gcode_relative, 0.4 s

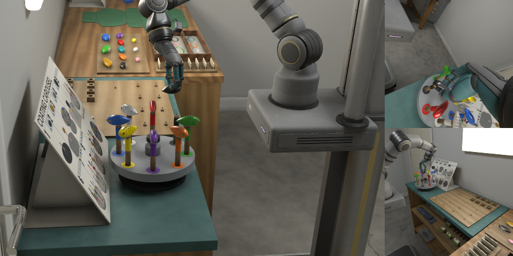R 437 108 220, 2 -2 -100, -37 93 -3, 11, tips 14 26 104, 20 50 105, 5 50 105. Base. Camera 619 1561 785, -15 -89 -43, -99 14 5

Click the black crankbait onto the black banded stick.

G91 G1 X-6.8 Y23.2 Z-19.9 A-0.6 B-0.1 C13.2 S0.0
M100 (thumb) -1.0 -0.6 0.5
